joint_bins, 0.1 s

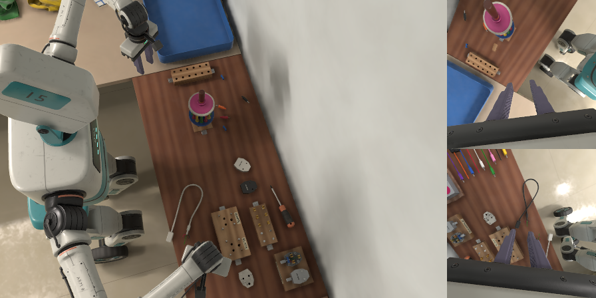R joints 125 74 -113 103 -78 99 -33, 410 -410 231, 0 1 -100, -88 48 0, 29. L joints 132 65 -99 122 -59 105 17, 320 271 311, 0 0 -100, -70 -72 0, 40. Torso joints 292. Base. Camera 366 -513 1514, 12 34 -93, 98 -19 6

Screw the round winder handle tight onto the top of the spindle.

done
